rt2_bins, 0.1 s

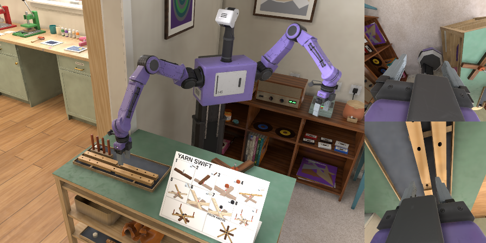R 292 -665 71, 0 0 -100, 72 -70 0, 52. L 465 389 302, 0 0 -100, 34 -94 0, 94. Base. Camera 1639 -831 1075, -82 29 -50, 32 95 3

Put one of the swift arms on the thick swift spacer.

0 128 128 123 127 129 128 152 128 128 128 128 128 128 0 128 128 128
